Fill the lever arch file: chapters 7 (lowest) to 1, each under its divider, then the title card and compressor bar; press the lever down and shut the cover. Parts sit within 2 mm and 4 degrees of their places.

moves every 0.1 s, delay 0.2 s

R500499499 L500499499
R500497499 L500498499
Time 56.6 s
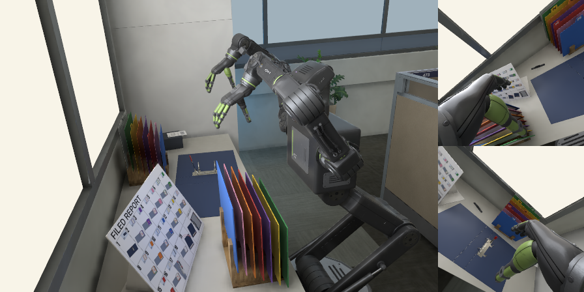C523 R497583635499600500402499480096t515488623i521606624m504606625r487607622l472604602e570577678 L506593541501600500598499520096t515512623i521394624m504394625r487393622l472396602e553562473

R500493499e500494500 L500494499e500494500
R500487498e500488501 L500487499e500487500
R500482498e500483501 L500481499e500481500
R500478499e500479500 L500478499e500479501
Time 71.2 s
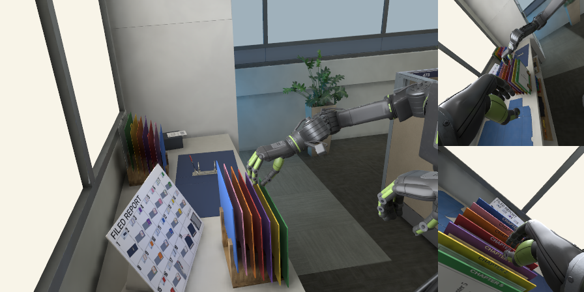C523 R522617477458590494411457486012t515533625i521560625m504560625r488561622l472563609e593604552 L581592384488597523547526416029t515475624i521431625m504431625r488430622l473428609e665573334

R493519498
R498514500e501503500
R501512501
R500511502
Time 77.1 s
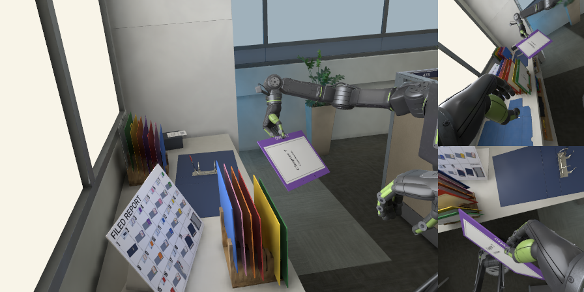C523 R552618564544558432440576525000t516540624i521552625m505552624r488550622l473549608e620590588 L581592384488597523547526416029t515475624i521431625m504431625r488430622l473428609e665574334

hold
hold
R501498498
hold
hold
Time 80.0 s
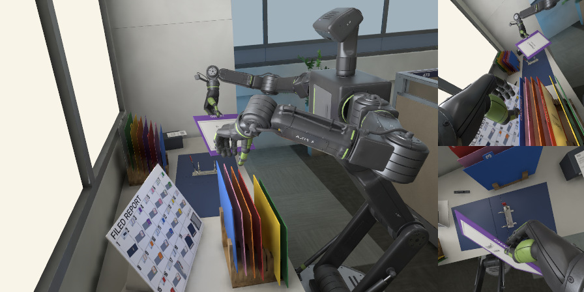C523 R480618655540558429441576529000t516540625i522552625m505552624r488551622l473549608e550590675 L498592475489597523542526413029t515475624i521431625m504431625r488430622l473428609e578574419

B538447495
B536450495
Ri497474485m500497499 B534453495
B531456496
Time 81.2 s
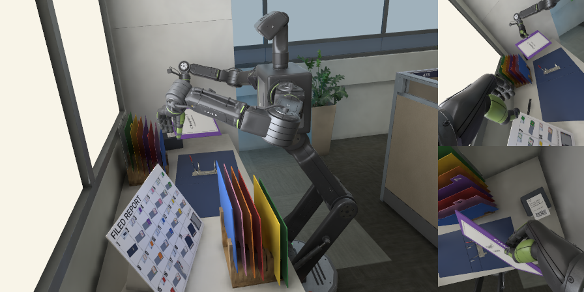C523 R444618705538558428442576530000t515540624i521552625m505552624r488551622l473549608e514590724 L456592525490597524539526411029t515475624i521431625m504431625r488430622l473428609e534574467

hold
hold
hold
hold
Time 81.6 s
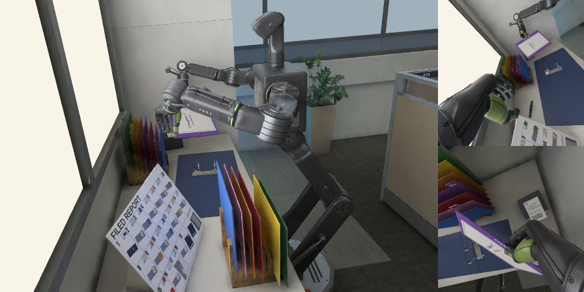C523 R443618707538558428442576531000t515540624i521552625m505552624r488551622l473549608e513590726 L454592527490597524539526411029t515475624i521431625m504431625r488430622l473428609e533574469

Ri497473485m500498500
hold
hold
hold
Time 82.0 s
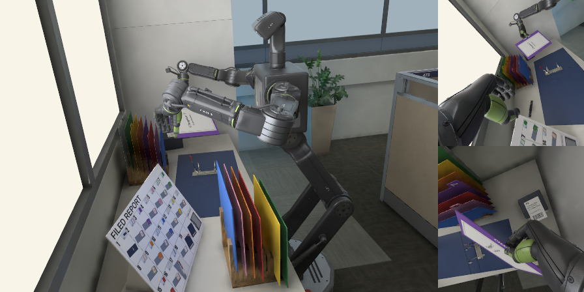C523 R443618707538558428442576530000t515540624i521552625m505553625r488551622l473549608e513590725 L454592527490597524539526411029t515475624i521431625m504431625r488430622l473428609e533574469

hold
hold
R503502499499501499500
R505506498497502498500
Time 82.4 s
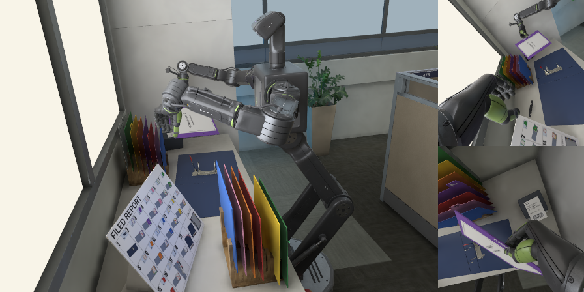C523 R443618707538558428442576531000t515540624i522552625m505553625r488551622l473549608e513590725 L454592527490597524539526411029t515475624i521431625m504431625r488430622l473428609e533574469

R508511497495504496500m500497498r500498499
R510516495493506495500
R513522494491507493500
R516527493490508492500
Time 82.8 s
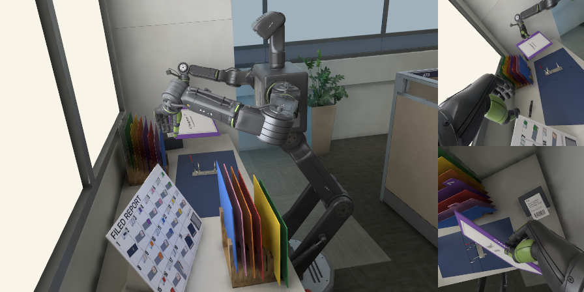C523 R445622706537553423447579529000t515540624i522552625m505553625r487551622l473549608e516592726 L454592527490597524539526411029t515475624i521431625m504431625r488430622l473428609e533574469

R518531492489510491500
R520533491488511490500
R521534490487511490500
R520534491487511490500
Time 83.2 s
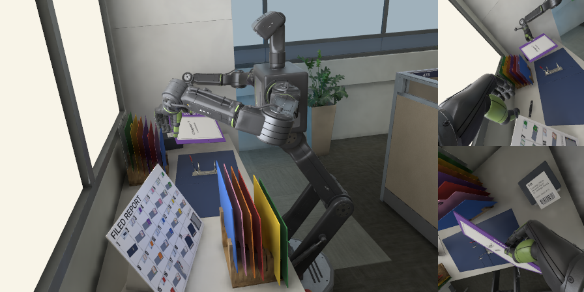C523 R452636702530533410462590521000t515540624i522552625m505553625r487552622l473549609e523595729 L454592527490597524539526411029t515475624i521431625m504431625r488430622l473428609e533574469

R520535490487511490500
R520534490488511490500
R520532491488510490500
R518529491489509491500
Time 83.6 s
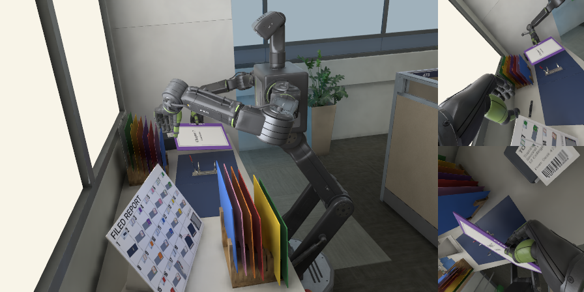C523 R459649698519513403477597509000t515540624i522552625m505553625r487552622l473549609e529599729 L454592527490597524539526411029t515475624i521431625m504431625r488430622l473428609e533574469

R515525492491508493500
R512519494493506495500e503507498
R509513495495504496500m500497499l501499500
R506508496496503497500
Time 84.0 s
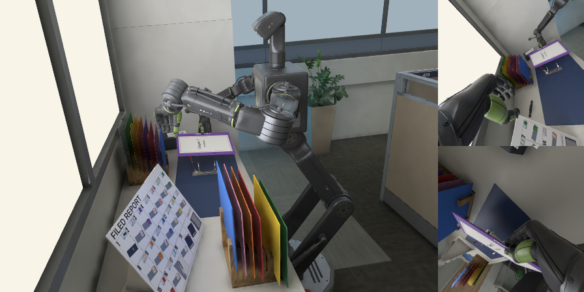C523 R465660694507497400488599496000t515540624i522552625m505553625r487552622l473549609e532603728 L454592527490597524539526411029t515475624i521431625m504431625r488430622l473428609e533573469

R504504498
hold
hold
hold
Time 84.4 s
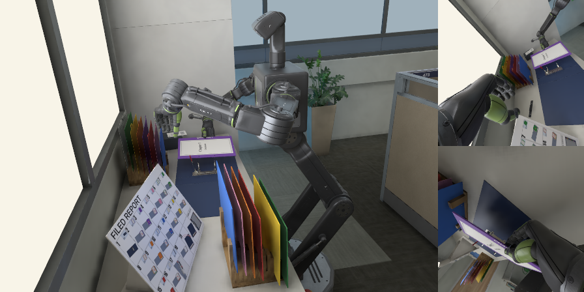C523 R466664693504492400492599492000t515540624i522552625m504553625r487552622l473549609e532605728 L454592527490597524539526411029t515475624i521431625m504431625r488430622l473428609e533573469

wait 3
R501499499
R501501498500500499500
R500503496
R499505496500501498500
R499506496501501498500
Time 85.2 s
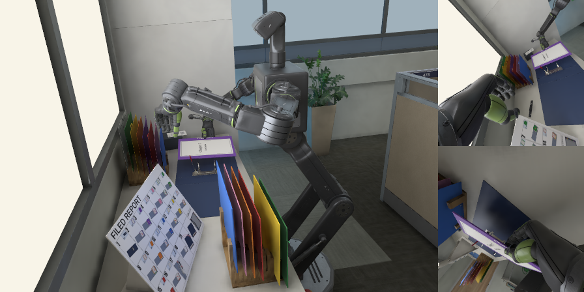C523 R466665692504493400493599492000t515540624i522552625m504553625r487552622l473549609e532605728 L454592527490597524539526411029t515475624i521431625m504431625r488430622l473428609e533573469

R500505496501501498500
R500503496
R500503497500500499500
R500505499500500499500
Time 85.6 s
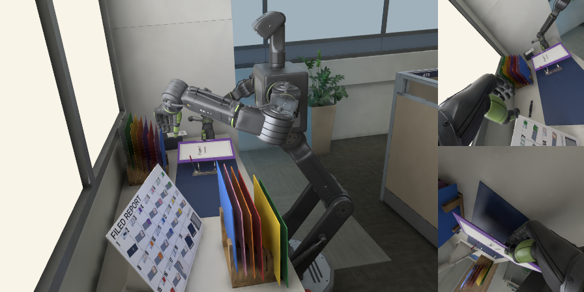C523 R466667691502494400495600494000t515540624i522552625m504553625r487552622l473549609e531607727 L454592527490597524539526411029t515475624i521431625m504431625r488430622l473428609e533573469

R501507501
R501509501
R501509501501500500500
R501507500505500500500
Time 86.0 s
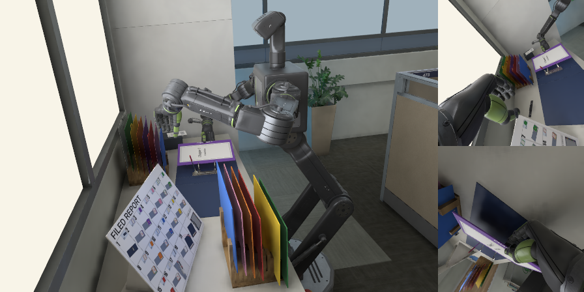C523 R465671691502494400496600494000t515540624i522552625m504553625r487552622l473549609e530609725 L454592527490597524539526411029t515475624i521431625m504431625r488430622l473428609e533573469

R501505500510500501500
R501505501515501501500
R501507501519501501500t504540477l501498499
R501507500521500501500
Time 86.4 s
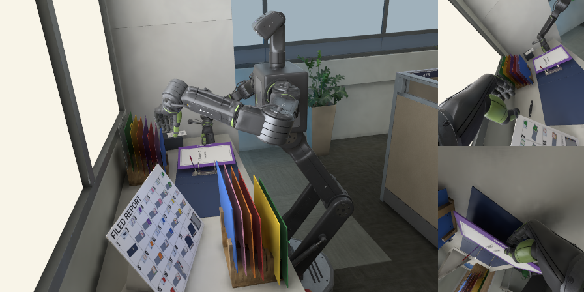C523 R465675691501508400496600508000t515541624i522552625m504553625r487552622l473549609e531606727 L454592527490597524539526411029t515475624i521431625m504431625r488430622l473428609e533573469

R501506500521500500500
R500506500521500500500
R500506499521500500500
R500504499518501501500
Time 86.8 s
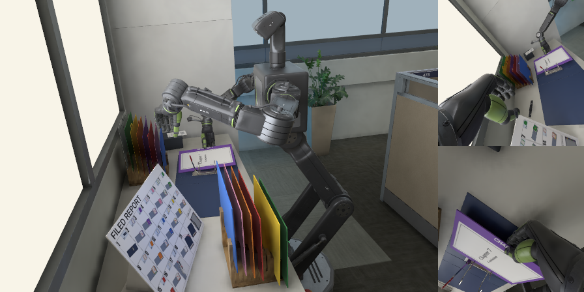C523 R465680691502542409495591541000t515541624i522553626m504553625r487552622l473552610e532599730 L454592527490597524539526411029t515475624i521431625m504431625r488430622l473428609e533573469

R500502498514501501500
R500501499508501500500
Rt505539478i497472484r501494498l502494498
hold
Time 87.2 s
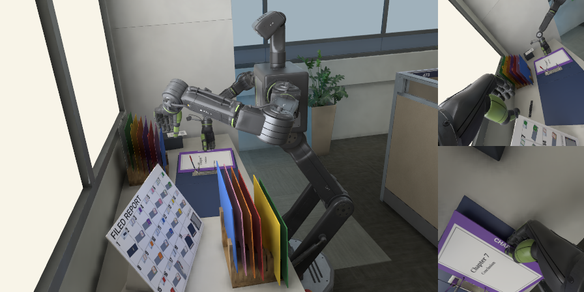C523 R465682691501556417494583556000t515541624i522553626m504554626r487554623l473553610e532597730 L454592527490597524539526411029t515475624i521431625m504431625r488430622l473428609e533573469

hold
Rt502521491i499485493m500498499r501497499l501497499
Rt501500500i501500500m500499500r500500499l501500500
Rt500498500i500502500m500502500r500502500l500502500
Rt500496500i499504500m500504500r500505500l500503500
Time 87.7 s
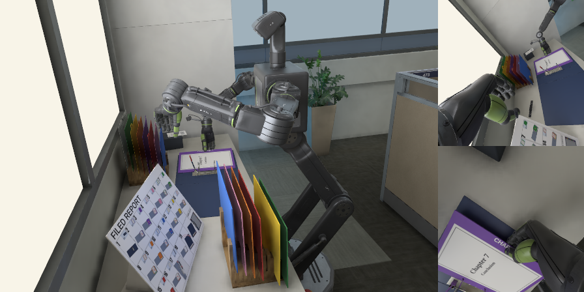C523 R465682691501555417495583555000t515540625i523554626m504554626r487554624l473553610e532597730 L454592527490597524539526411029t515475624i521431625m504431625r488430622l473428609e533573469

Rt500493499i500508500m500509500r500505499l499510500
Ri499506499m500507499r501507499l500509499
Rt500497500r501503499
Ri499500499m500505500r501501499
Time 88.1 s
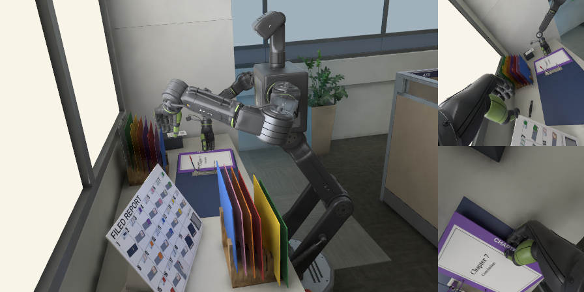C523 R465682691501556417495583556011t515533624i522561626m504559625r487560623l473561610e532597730 L454592527490597524539526412029t515475624i521431625m504431625r488430622l473428609e533573469

R501497510502500500500m500505501
R501491527504500500500i500499500m499506502l499499500
R499483530505500501500
R498474516505499502500m500498501
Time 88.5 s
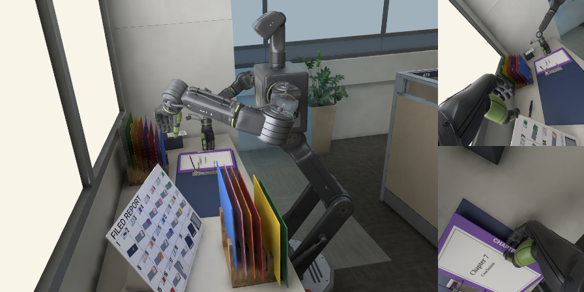C523 R465680696500558419496581558014t515533624i521561625m504563625r488561622l473564609e533594731 L454592527490597524539526412029t515475624i521431625m504431625r488430622l473428609e533573469

R493467499506496503500m500496500
R486461489508493505500
R479459480509490508500
R472460473511486510500
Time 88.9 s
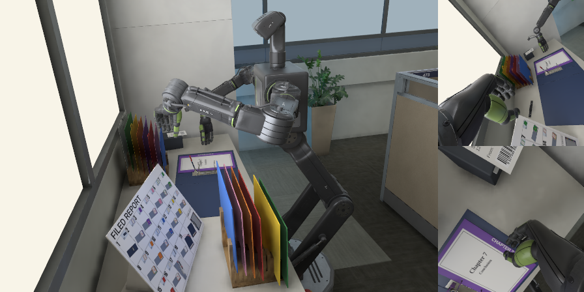C523 R460665698502568426486573567013t515533624i521561625m504561626r488561622l472563609e534588732 L454592527490597524539526411029t515475624i521431625m504431625r488430622l473428609e533573469

R468462468512484512500
R466463466513483513500
R467465466513483513500
R468467467513483514500
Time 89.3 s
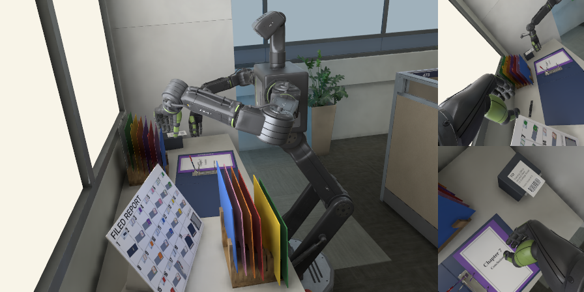C523 R448651687505579439462558572013t515533624i521561625m504561626r488561622l472563609e526594730 L454592527490597524539526411029t515475624i521431625m504431625r488430622l473428609e533573469

R471470469512482514500
R473472472512482514500
R475475475512483514500
R476476475512483514500
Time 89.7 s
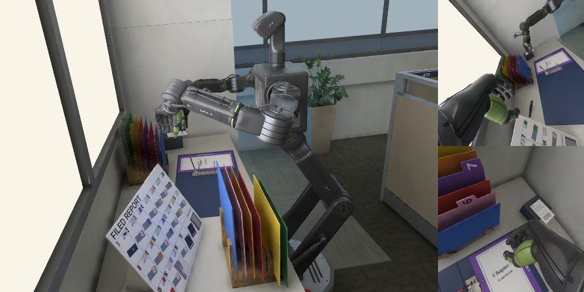C523 R433637673500591459431530566013t515533624i521561625m504561626r488561622l472563609e513600723 L454592527490597524539526411029t515475624i521431625m504431625r488430622l473428609e533573469

R477477475513483514500e477500486
R477478476513483514500
R477479478512483514500
R477480480511482514500
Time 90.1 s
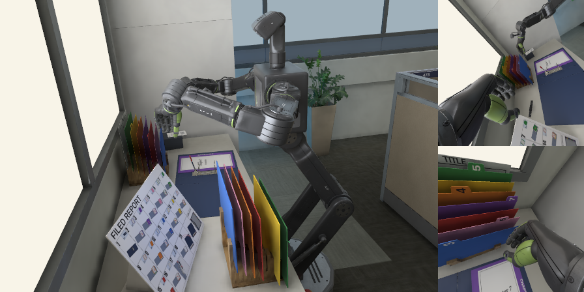C523 R422628664490597477413502549013t515533624i521561625m504561626r488561622l472563609e503601716 L454592527490597524539526412029t515475624i521431625m504431625r488430622l473428609e533574469

R476482483511482514500
R476483486511482514500
R475485488510481513500
R475486490510480513500
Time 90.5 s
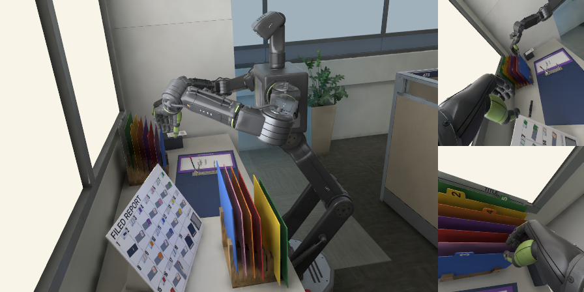C523 R412621658477597488405481526013t515533624i521561625m504561626r488561622l472563609e497601712 L454592527490597524539526412029t515475624i521431625m504431625r488430622l473428609e533574469

R477488491509482512500
R480490493508485511500
R484492495506488508500
R489494497504491506500
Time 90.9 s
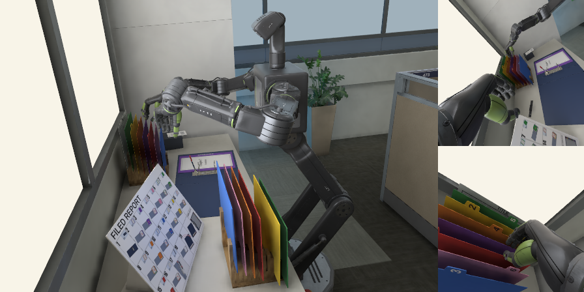C523 R400616653462592495408462494013t515533624i521561625m504561626r488561622l472563609e495600710 L454592527490597524539526412029t515475624i521431625m504431625r488430622l473428609e533574469

R495496498502495504500
R499498500
hold
hold
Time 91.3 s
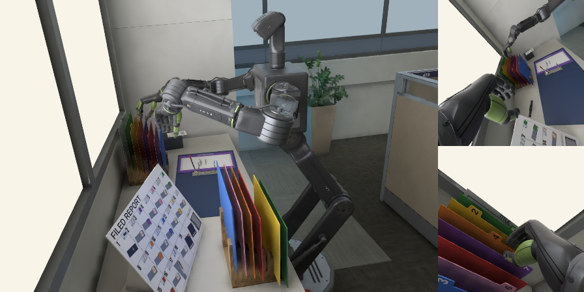C523 R397614653458591495410458487013t515533624i521561625m504561626r488561622l472563609e494599710 L454592527490597524539526412029t515475624i521431625m504431625r488430622l473428609e533574469

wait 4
R501500502
hold
hold
hold
R500506501499499500500
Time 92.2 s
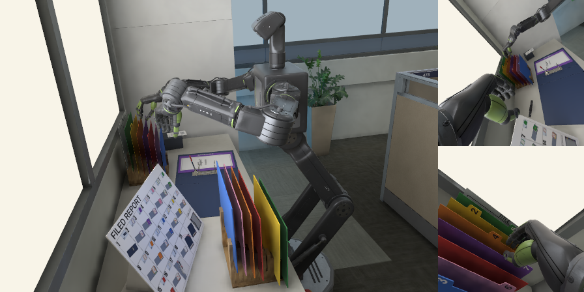C523 R397615653458591495410458487013t515533624i521561625m504561626r488561622l472563609e494600710 L454592527490597524539526412029t515475624i521431625m504431625r488430622l473428609e533574469

R499513501
R499515501499499500500
R500513500e501502500
R500512500
